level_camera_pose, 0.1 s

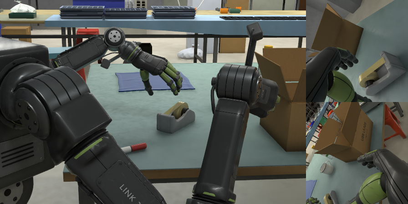R 202 240 881, -24 23 94, 94 28 17, 96, tips 15 -12 123, 21 106 124, 4 106 125, -13 107 122, -28 104 102. L 35 356 1256, 39 89 23, -81 21 55, 82, tips 15 2 125, 21 -95 125, 4 -95 125, -13 -95 122, -27 -97 106. Camera 1220, 0 30 95, 100 -1 0
R550560470476523594594528517096t500500500i500500500m500500500r500500500l500500500 L509589564539589523419521555082t500500500i500500500m500500500r500500500l500500500

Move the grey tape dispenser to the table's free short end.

R551560470476523594595528517096 L511590564539589523419521555082t500501500r500499500
